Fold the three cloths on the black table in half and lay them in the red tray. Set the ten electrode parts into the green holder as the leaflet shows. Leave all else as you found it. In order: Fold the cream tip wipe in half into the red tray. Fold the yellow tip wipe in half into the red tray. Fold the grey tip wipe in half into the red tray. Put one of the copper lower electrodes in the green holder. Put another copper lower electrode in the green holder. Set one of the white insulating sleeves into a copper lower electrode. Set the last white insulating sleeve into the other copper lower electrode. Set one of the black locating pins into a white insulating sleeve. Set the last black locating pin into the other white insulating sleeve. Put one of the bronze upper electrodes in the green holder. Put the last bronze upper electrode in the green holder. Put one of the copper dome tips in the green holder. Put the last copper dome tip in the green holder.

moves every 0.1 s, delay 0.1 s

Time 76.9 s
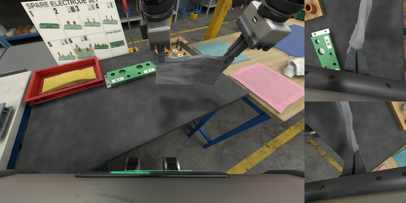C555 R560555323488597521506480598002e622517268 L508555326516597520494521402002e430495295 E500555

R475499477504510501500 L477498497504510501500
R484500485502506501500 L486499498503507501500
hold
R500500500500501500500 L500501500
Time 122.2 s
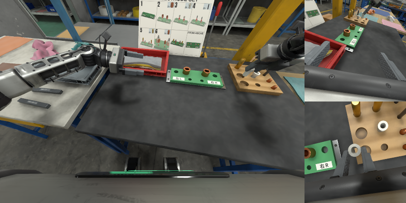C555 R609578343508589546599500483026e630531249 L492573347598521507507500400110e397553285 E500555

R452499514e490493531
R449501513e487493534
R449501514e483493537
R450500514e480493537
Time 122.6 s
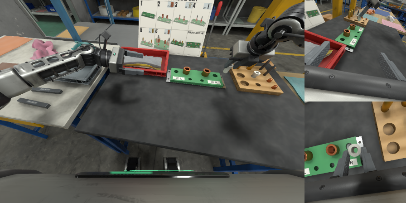C555 R588577348508589546599499483026e626527263 L492573347598521507507500400110e397553285 E500555

R452500513e478493535
R455500512
R457500511
R462500510
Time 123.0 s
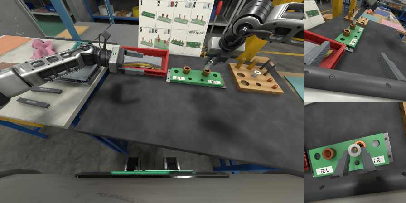C555 R567577354508589546599499483026e616524278 L492572347598521507507500400110e397553285 E500555

R467500509
R471503508
R475505507
R480505505
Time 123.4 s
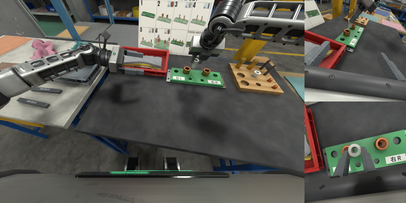C555 R553578358509589545599499483026e607524288 L492572347598521507507500400110e397552285 E500555

R485504503
R493503502
R498501501
hold
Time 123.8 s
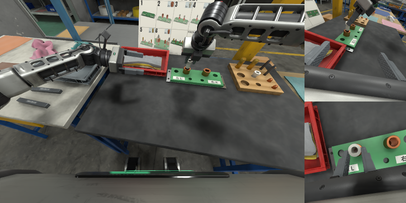C555 R548579359508589546599499483026e602524292 L492572347598521507507500400110e397552285 E500555

hold
R500502500
R501504500
R501504500
R500504500
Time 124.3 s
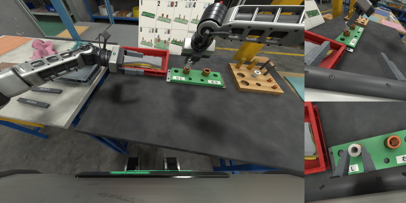C555 R548580359508589546599499483026e602525293 L492572347598521507507500400110e397552285 E500555

R500504500
R500503500
R500503500
R500503500
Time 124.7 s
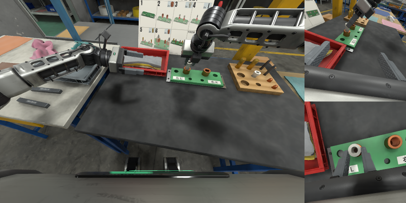C555 R548582359508589546599499483026e602525293 L492572347598521507507500400110e397552285 E500555

hold
hold
hold
R500504499e500499500
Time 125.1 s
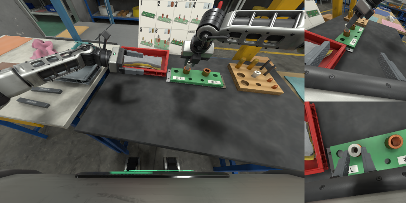C555 R548582359508589546599499483026e602526293 L492572347598521507507500400110e397552285 E500555

R500508499
R500508500
R500508500
R500506500
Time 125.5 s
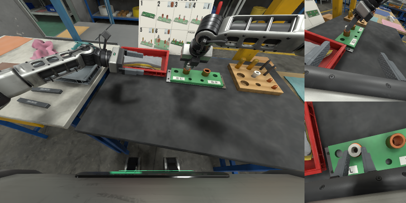C555 R548586359508589546599499483026e602527293 L492573347598521507507500400110e397553285 E500555

R500505500
R500505500
R500505500
R500504500
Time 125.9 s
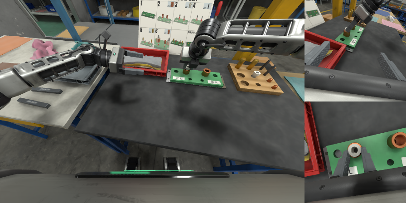C555 R548588359508589546599500483026e602528293 L492573347598521507507500400110e397553285 E500555

R500503500
hold
hold
R500502500500500501515
hold
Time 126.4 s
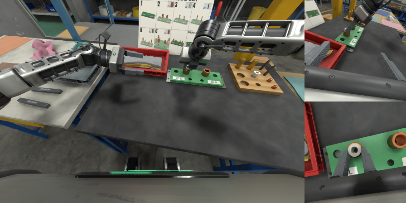C555 R548588359508588546599500483029e602528293 L492573347598521507507500400110e397553285 E500555

R500500500
R500498500
R500496500
R500493500
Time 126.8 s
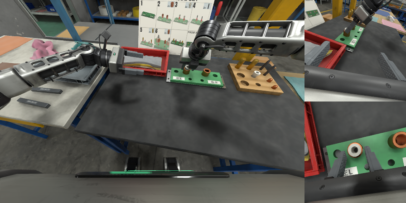C555 R548588359508588546599500483041e602528293 L492573347598521507507500400110e397553285 E500555

R500489500
R500487500
R500491500
hold
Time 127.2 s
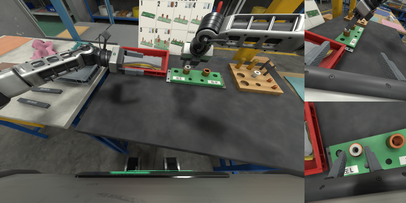C555 R548584359508588546599500483041e602527293 L492573347598521507507500400110e397553285 E500555

hold
hold
R522499498
R543498496e527499477
R551498495500500500500e530499472
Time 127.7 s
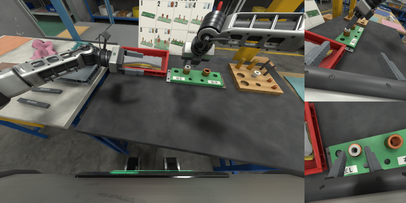C555 R551583359508588546599500483041e605526291 L492573347598521507507500400110e397553284 E500555

R548499496e526501473
R547499496e523502473
R546499495
R544498496
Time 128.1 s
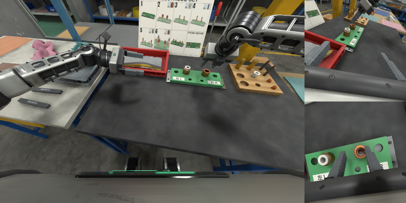C555 R573583357508588546599500483041e617527278 L492573347598521507507500400110e397553285 E500555

R543499496
R542500496
R542499497
R540499497
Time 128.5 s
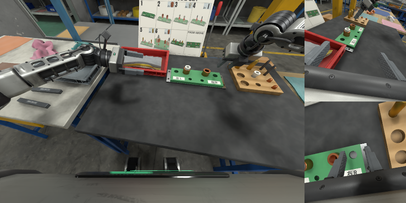C555 R592582355508588546599500483041e624528267 L492573347598521507507500400110e397553285 E500555

R539500496
R538500496
R537500497
R535500497
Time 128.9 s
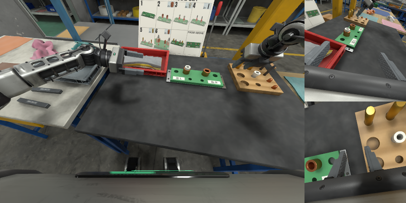C555 R609582353508588546599500483041e627530260 L492573347598521507507500400110e397553285 E500555

R534500497
R533502497
R532505497
R530507497
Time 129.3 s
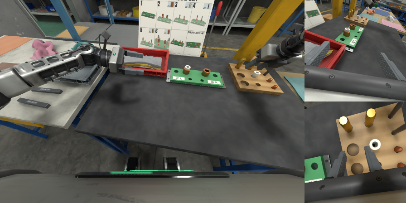C555 R624582352508588546599500483041e629531255 L492573347598521507507500400110e397553285 E500555

R527509497
R516506499500500499500
hold
R500500500
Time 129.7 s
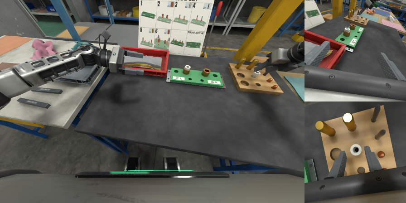C555 R635586351508588546599500483041e629532254 L492573347598521507507500400110e396553285 E500555

hold
R500501500
R500505500e500497501 Le500501500
R500510500
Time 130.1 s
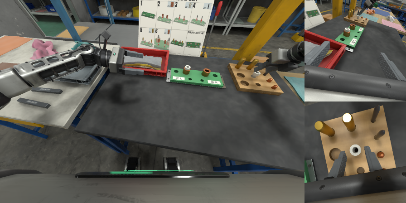C555 R635587351508588546599499483041e629531254 L492572347598521507507500400110e397553285 E500555

R500510500
R500510500
R500506500
R500504500
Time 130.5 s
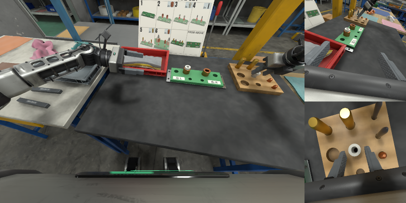C555 R635590351508588546599500483041e629531254 L492572347598521507507500400110e397553285 E500555

hold
hold
hold
R500500500500500500489
hold
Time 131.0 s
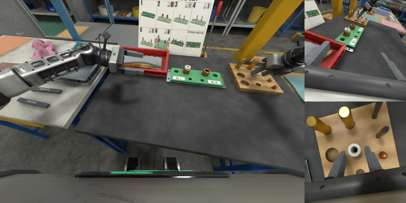C555 R635591351508588546599500483041e629532254 L492572347598521507507500400110e397553285 E500555

hold
hold
R500500500500500500488
hold
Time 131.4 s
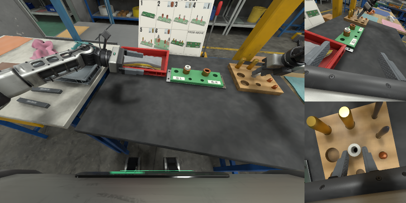C555 R635591351508588546599500483030e629532254 L492572347598521507507500400110e397553285 E500555

hold
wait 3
R500496500
R500492500
R500489500
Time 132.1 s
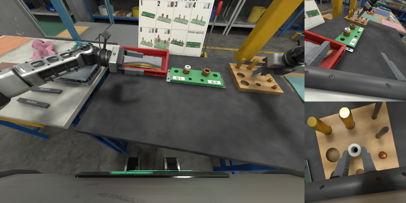C555 R635590351508588546599500483027e629532254 L492572347598521507507500400110e397553285 E500555

R499488500
R495483500
R490480500
R484480501
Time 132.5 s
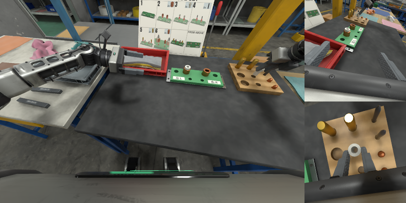C555 R633582351508588546599500483027e629530254 L492572347598521507507500400110e397553285 E500555

R479484502
R474491502
R471497502
R467500503
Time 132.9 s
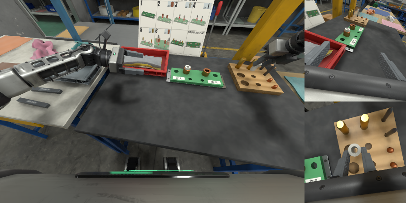C555 R624578352509588546599499483027e629529255 L492572347598521507507500400110e397553285 E500555

R462501503
R458500503
R456500502500500501500e494495515
R455500502e492492518
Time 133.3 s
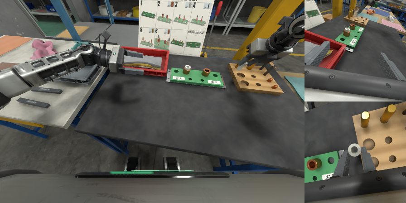C555 R607578353508588546599499483027e627529259 L492572347598521507507500400110e397553285 E500555

R456500503
R459501503
R462501502
R466500502
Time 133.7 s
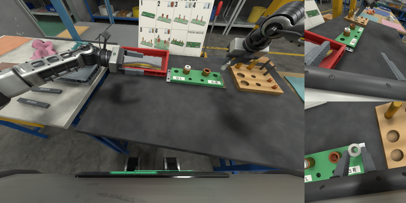C555 R586578354508588546599500483027e622526269 L492572347598521507507500400110e397553285 E500555

R471500502
R476501501
R480503501
R485504501
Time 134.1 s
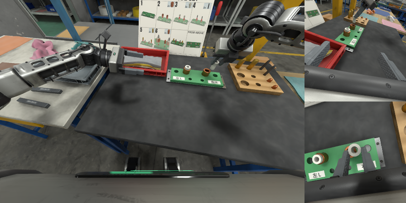C555 R576578355508588546599500483027e619526274 L492572347598521507507500400110e397553285 E500555

R490503501
R495501500
hold
R500500500
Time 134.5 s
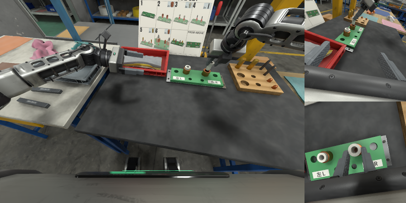C555 R572579355508588546599500483027e617526277 L492572347598521507507500400110e397553285 E500555

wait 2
R500502500
R500504501
R500505501
R500504500
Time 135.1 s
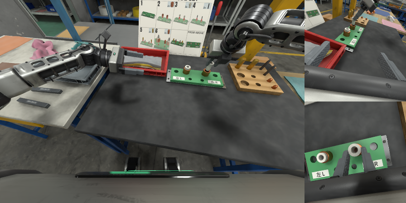C555 R572580355508588546599500483027e617526277 L492572347598521507507500400110e397553285 E500555

R500504500
R500503500
R500503500
R500502500
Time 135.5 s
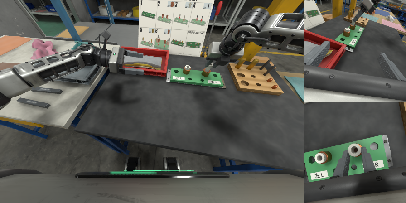C555 R572582355508588546599500483027e617527277 L492572347598521507507500400110e397553285 E500555

R500502500
hold
hold
hold
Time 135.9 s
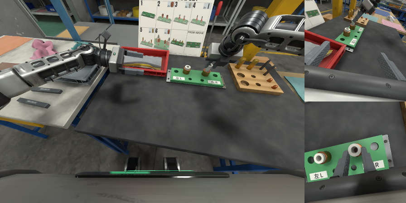C555 R572583355508588546599500483027e617527277 L492572347598521507507500400110e397553285 E500555

R500503500
R500507500
R500508500
R500507500
R500507500
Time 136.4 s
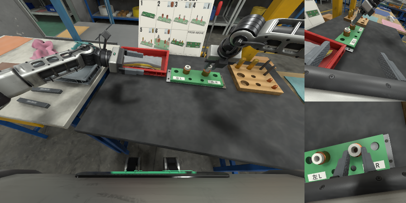C555 R572585355508588546599500483027e617528278 L492572347598521507507500400110e397553285 E500555

R500506500
R500505500
R500505500
R501504500e498497502
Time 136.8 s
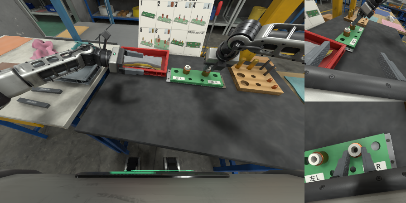C555 R572587355508588546599500483027e617529278 L492572347598521507507500400110e397553285 E500555

R501503500e499497501
hold
hold
hold
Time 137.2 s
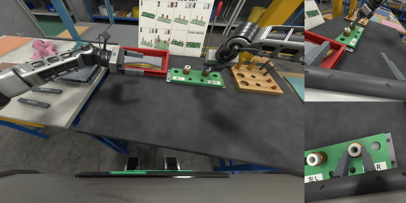C555 R572589355508588546599500483027e617529278 L492573347598521507507500400110e397553285 E500555

R500501500500500500515
hold
R500499500
hold
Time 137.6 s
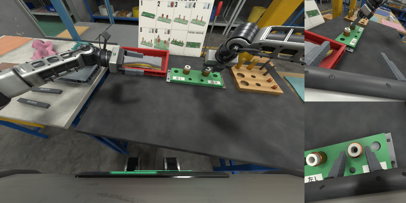C555 R572589355508588546599500483042e617529278 L492573347598521507507500400110e397553285 E500555

R500496500
R500493500
R500489500
R500487500
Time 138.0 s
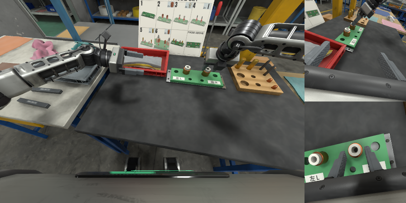C555 R572587355508588546599500483042e617528278 L492573347598521507507500400110e397553285 E500555

R500492500
R500497500
hold
hold
R519498500
